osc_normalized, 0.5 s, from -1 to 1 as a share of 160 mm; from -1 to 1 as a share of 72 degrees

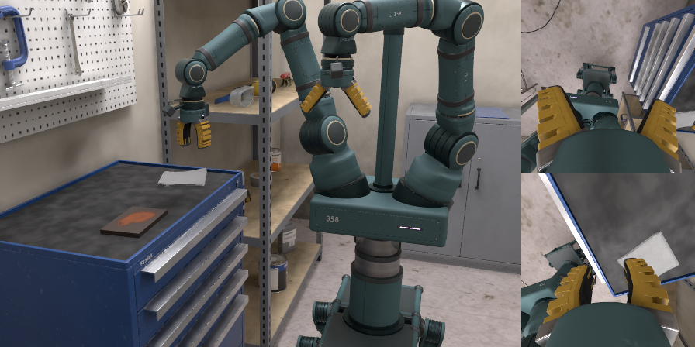R 276 -501 257, 0 0 -100, -22 -98 0, 44. L 459 -74 394, 0 0 -100, 0 -100 0, 87. Camera 1574 128 604, -91 -30 -29, -32 95 0

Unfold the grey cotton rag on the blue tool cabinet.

[-0.409, -0.220, -0.468, -0.002, 0.003, -0.140, 0.35, 0.000, 0.000, 0.000, 0.000, 0.000, 0.000, -1.00]
